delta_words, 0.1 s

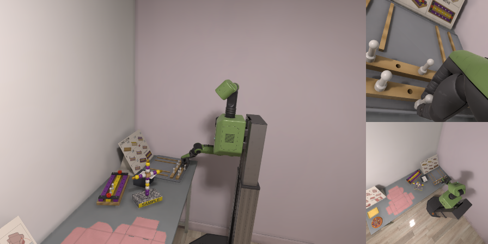R 67 853 1700, 0 100 0, -78 0 62, 1, tips 15 34 125, 16 56 126, 7 43 74, -10 41 66. Base. Camera 895, 2 26 96, 100 -6 0

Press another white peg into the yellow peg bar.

R right 0 tipaway 0 close 1t500503499i500496499m500500500r500500500 B500500500
